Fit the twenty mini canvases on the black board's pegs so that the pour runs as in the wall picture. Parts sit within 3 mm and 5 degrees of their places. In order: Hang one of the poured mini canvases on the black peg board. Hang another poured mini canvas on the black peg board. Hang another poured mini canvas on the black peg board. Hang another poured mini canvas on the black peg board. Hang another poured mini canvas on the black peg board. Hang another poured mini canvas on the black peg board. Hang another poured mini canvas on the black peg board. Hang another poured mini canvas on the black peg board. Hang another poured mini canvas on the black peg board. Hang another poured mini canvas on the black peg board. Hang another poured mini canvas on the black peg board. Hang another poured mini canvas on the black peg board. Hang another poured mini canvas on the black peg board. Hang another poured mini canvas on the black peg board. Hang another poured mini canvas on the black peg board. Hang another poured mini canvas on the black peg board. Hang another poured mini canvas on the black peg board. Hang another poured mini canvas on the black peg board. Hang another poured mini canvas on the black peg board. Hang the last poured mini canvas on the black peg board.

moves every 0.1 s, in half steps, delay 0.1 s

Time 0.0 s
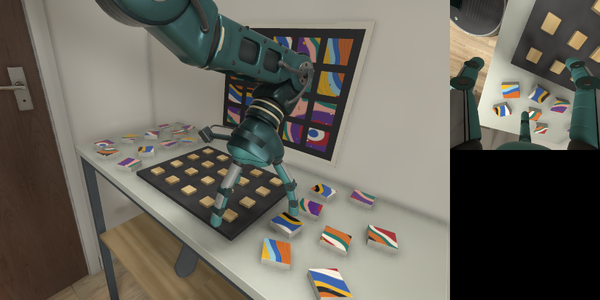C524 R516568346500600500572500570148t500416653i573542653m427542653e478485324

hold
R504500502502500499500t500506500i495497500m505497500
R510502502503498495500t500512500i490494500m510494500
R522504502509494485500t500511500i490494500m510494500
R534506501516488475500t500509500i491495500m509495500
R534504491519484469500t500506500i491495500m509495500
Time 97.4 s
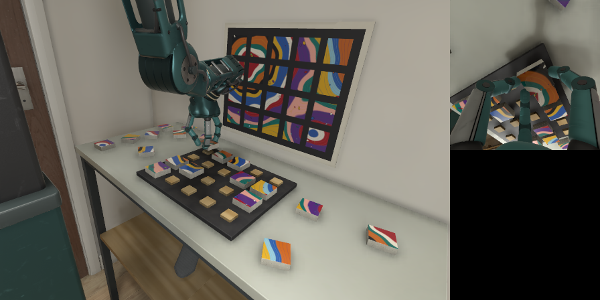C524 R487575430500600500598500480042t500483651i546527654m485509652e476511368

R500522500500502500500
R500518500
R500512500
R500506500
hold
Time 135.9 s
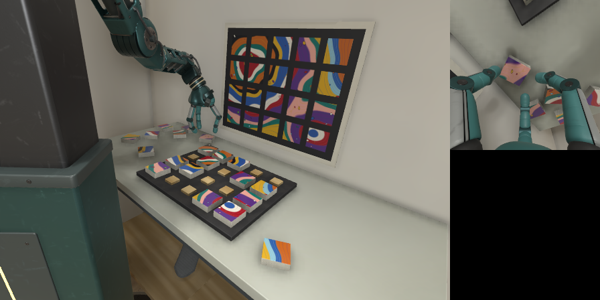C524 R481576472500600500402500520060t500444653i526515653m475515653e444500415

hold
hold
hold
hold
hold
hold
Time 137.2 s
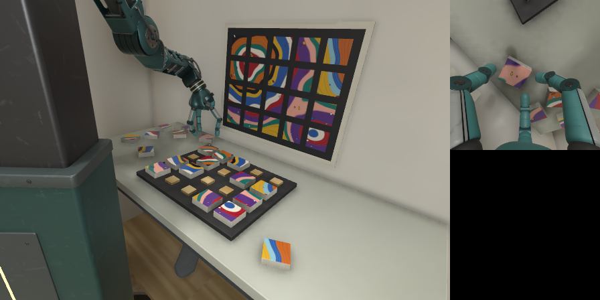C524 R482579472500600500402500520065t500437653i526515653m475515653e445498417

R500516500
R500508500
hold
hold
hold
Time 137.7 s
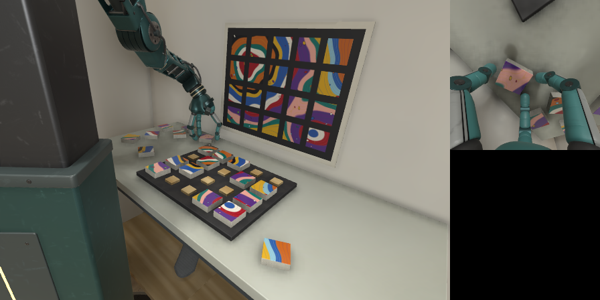C524 R482583472500600500402500520065t500437653i526515653m475515653e446496420

Rt500511500i493496500m507496500
hold
Ri492496500m507496500
hold
Rt500503500m504498499
Rt500505500i496498499m505497499
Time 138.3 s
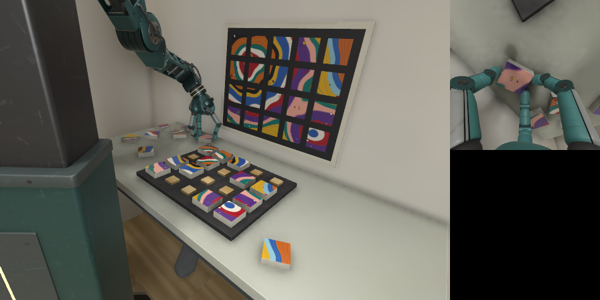C524 R482583472500600500402500520048t500446653i518511653m481511653e446496419

Rt500506500i495497498m505497498
Rt500507499i495497497m506497497
Rt500508499
Rt500509499i496498497
Rt500511499i498499498m503498498
hold
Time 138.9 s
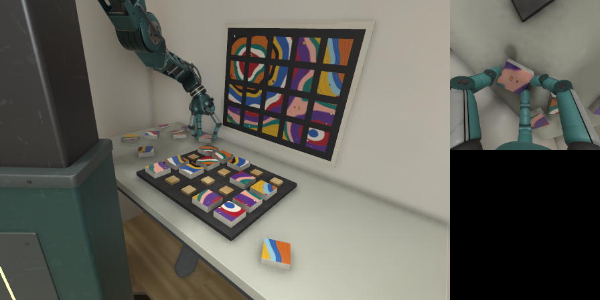C524 R482583472500600500402500520043t500447652i516509651m484509652e446496419

hold
R500490500
R500476500
R501466496
R502460486500502500500
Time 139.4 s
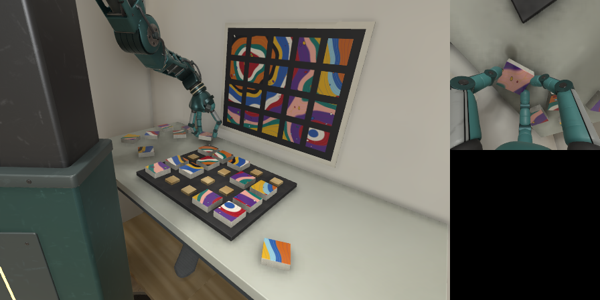C524 R482580472500600500402500520044t500447652i516509651m483510652e445498418

R509454459500508500500
R517454428500512500500
R522468396498516500500
R528486377498520500500
R531496369500522500500
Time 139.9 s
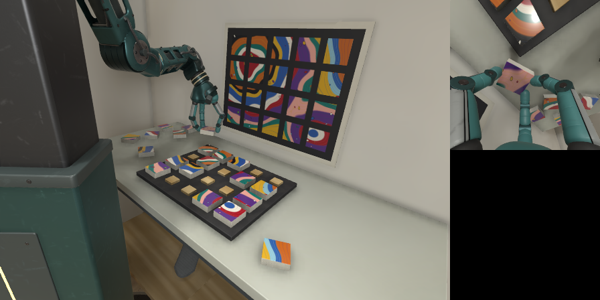C524 R486570455500600500405500530044t500447652i516509651m483510652e443507402

R530500367500522500500
R530500367498520500500
R529500369498520500500
R529500369498522500500
R529502369498522500500
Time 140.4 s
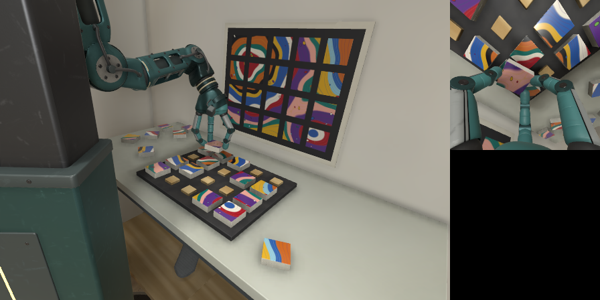C524 R494569419500600500412500548044t500447652i516509651m483510652e437514379

R531502371498520500500
R531502373498520500500
R526508387498518500500
R523514407498516498500
R515518440498510498500
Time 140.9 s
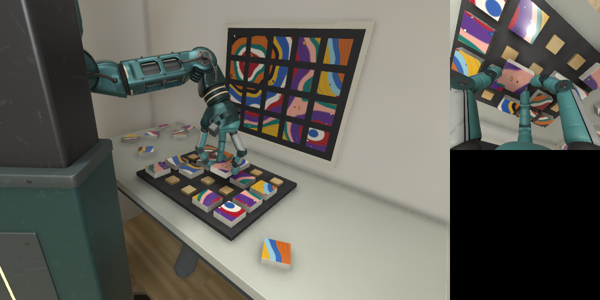C524 R501571387499600500423499563044t500447652i516509651m483510652e429515369

R507518471498506500500
R504512491498502500500
hold
hold
hold
R499510504495502495500
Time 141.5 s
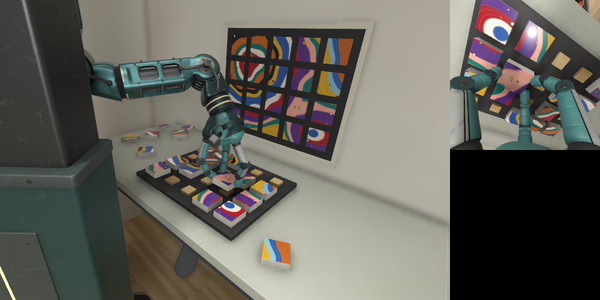C524 R502573380500600500425500566044t500447652i516509651m483510652e428515368

R499520506492504490500
R499522504492502488500
R500520502494500491500
R498518500495502495500
R500514500
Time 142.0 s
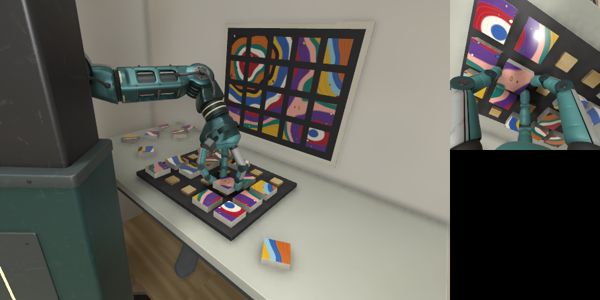C524 R503578381507600494426509567044t500447652i516509651m483510652e427515367

hold
hold
hold
Rt500493500i506503499m494503499
Rt500490500
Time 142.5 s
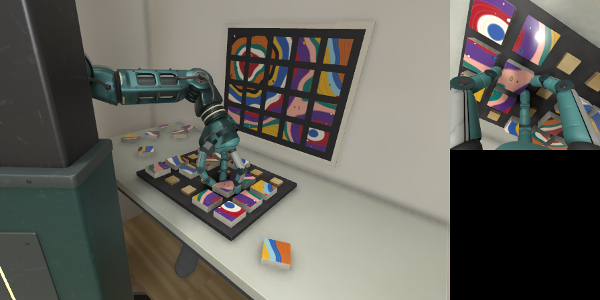C524 R502580381508599493427510568044t500447652i516510651m483510652e427515368

Rt500487499i506503499m494503499
Rt500495499i508504500m492504500
Rt500497499i504502501m496503501
Rt500499500m498501501
Rt500503500
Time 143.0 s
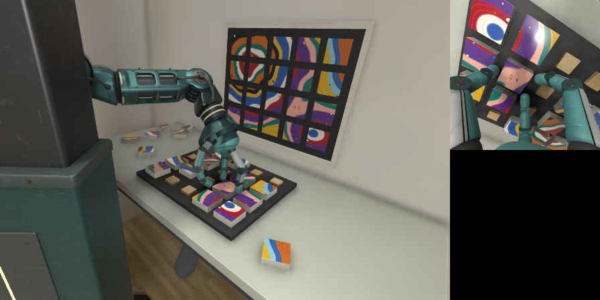C524 R502580381508599493427510568061t500441652i525514650m475515651e427515368

Rt500505501
Rt500506501
Rt500502501i500500501
Rt500498500m500500501
hold
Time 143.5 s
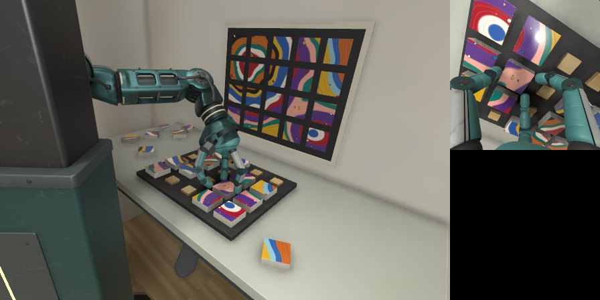C524 R503580381508599493427510568057t500447653i525515651m475514652e427515368

R498498500
R500488500
R498478502i500500501
R491468506500498500500
R477462516500494500500
R453466536502486502500
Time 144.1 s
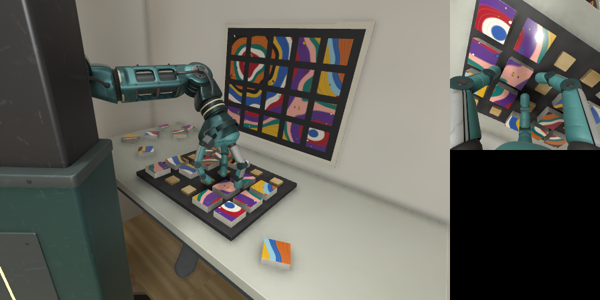C524 R502575382508599493427511567059t500444652i526515653m475515652e426515367

R425476556501480504500
R409486567501476506500
R402496572503474507500
R402500574503474507500
R402502574503474507500
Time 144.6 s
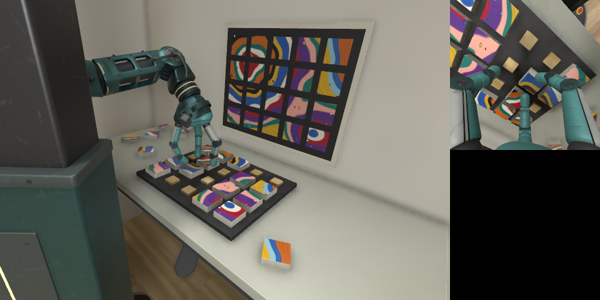C524 R482569396506600495415508553059t500444652i526515653m475515652e421514359

R404502574503474507500
R404502574503474507500
R402502574505472507500
R402506574505474507500
R411516566503478505500
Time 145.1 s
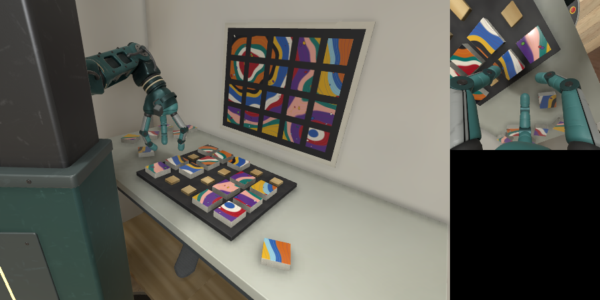C524 R457570416503600498405504531059t500444652i525515653m475515652e427514357

R427526554501482504500
R456528533501488504500
R481524515
R495514503502498502500
R500504502
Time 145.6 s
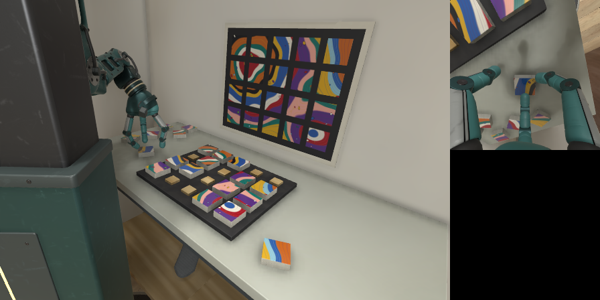C524 R441575427501600499402501517059t500444652i525515653m475515652e430515365

hold
hold
hold
hold
Rt500521500m487507501
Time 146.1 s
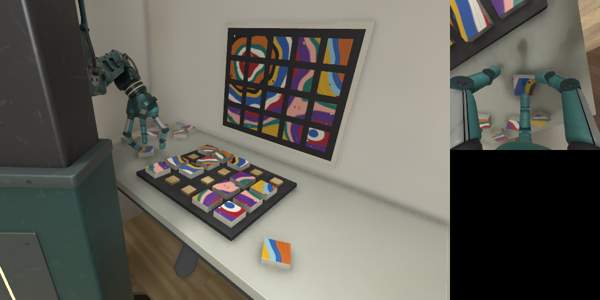C524 R441576428500600500401500517059t500444652i525515653m475515652e430515365

Rm483510503
Rt500520500m484510502
Rt500511500m485509500
Rm487507498
Rm488507498
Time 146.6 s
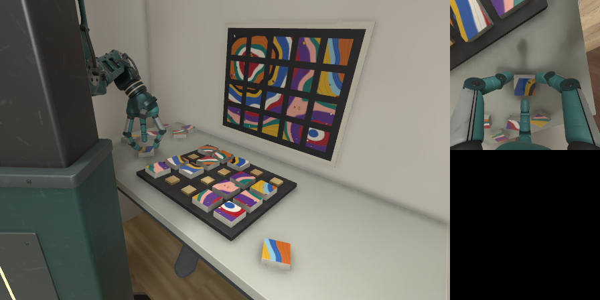C524 R441576428500600500401500517057t500467653i525515653m457525655e430515365

hold
hold
hold
R500510502
R500520502
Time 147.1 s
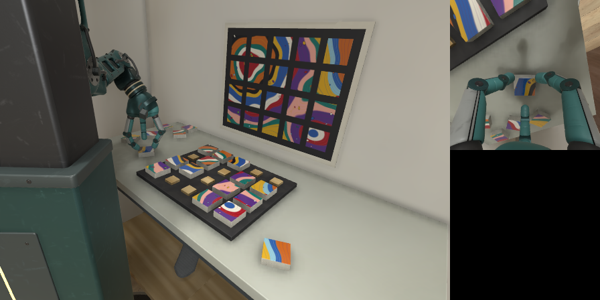C524 R441576427500600500401500517064t500470653i525515653m446531653e430515365

R502526502
R502526502
R500524502
R500518500
R500510500
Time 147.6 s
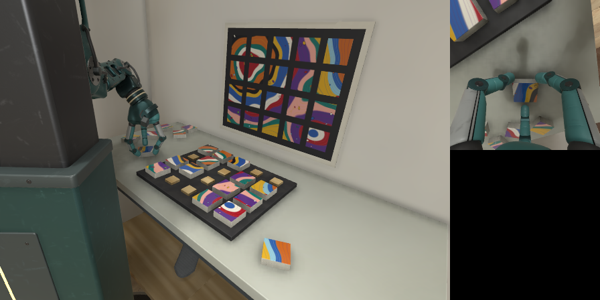C524 R441582428500600500401500517064t500470653i525515653m446531653e429515366

hold
hold
hold
Rt500510500i493496500m514492500
hold
Ri493496500m513492500
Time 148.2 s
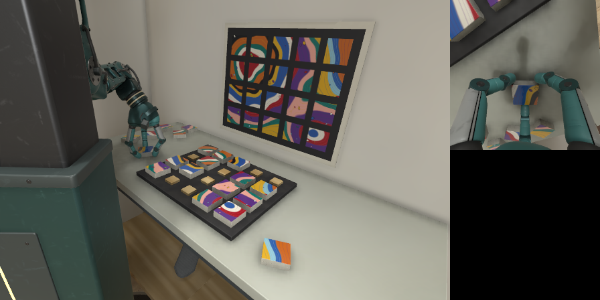C524 R441583428500600500401500517055t500475653i523513653m452528653e429515366

Rt500504499i495497499m511493499
Rt500505498i493496498m513492498
Rt500507497i490494497
Rt500508497
Rt500509496i490494496
hold
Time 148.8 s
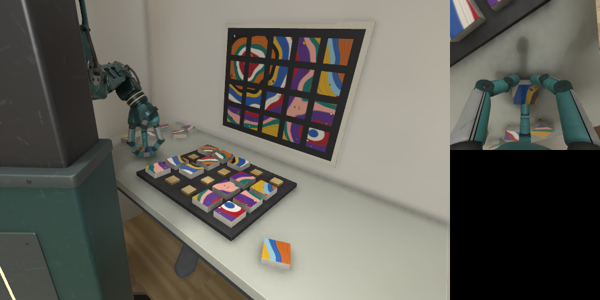C524 R441583428500600500401500517044t500480652i516509653m455526653e429515366

Rt500506498i493496496
hold
hold
R500488500
R500474500
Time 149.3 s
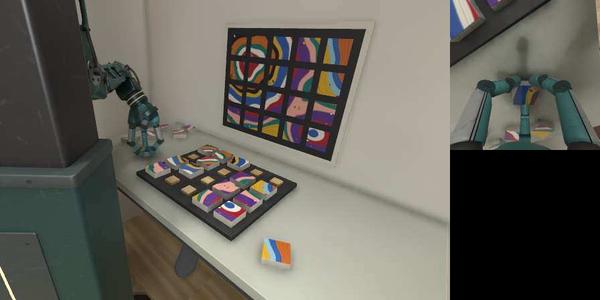C524 R441583428500600500401500517041t500483652i515508652m454527653e429515366

R504464499500502500500
R514456492500508500500
R540452481500520500500
R565456467500534500500
R585472454500544500500
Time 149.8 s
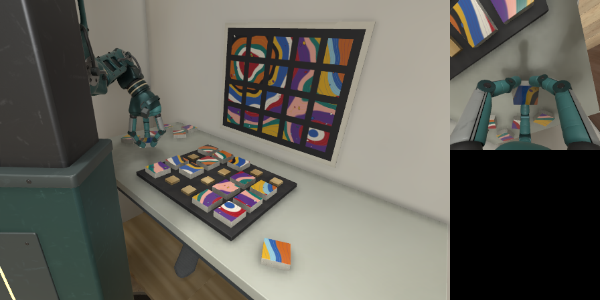C524 R445573426500600500403500524041t500483652i515508652m454527653e429515364

R594488450500548500500
R599496448500550500500
R598500450498550498500
R600500451498550498500
R600500451498550498500
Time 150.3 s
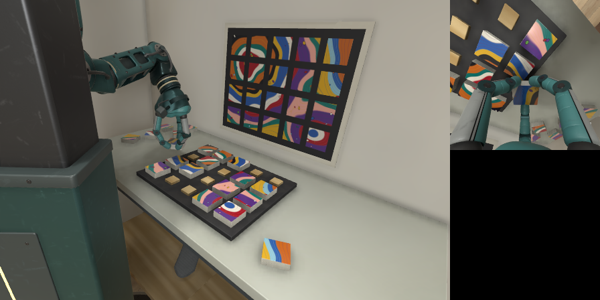C524 R469570413499600501422499563041t500483652i515508652m454527653e427515364

R600502449498550498500
R599504448498550498500
R590510453498546498500
R574516462498538498500
R549518476498524500500
